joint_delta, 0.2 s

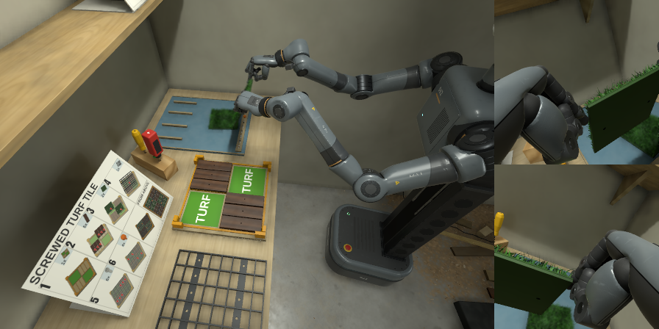R joints 58 14 -18 72 10 -61 40, 812 -84 1144, 43 22 -88, 90 -8 42, 0, tips 23 44 81, 24 49 124, 6 44 75, -13 40 67. L joints 53 25 -19 81 34 -55 32, 787 95 1139, 36 -41 -84, -90 7 -43, 0, tips 23 -44 80, 24 -48 124, 6 -44 75, -13 -40 67. Torso joints 674. Base. Camera 577 820 1726, 17 -61 -77, -96 -26 0

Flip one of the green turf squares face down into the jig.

R501498498501501500501500t500501500i500503500m500500500r500499500 L501498499501501501501500t500499500i501494502m500500500r500501500 B500500516
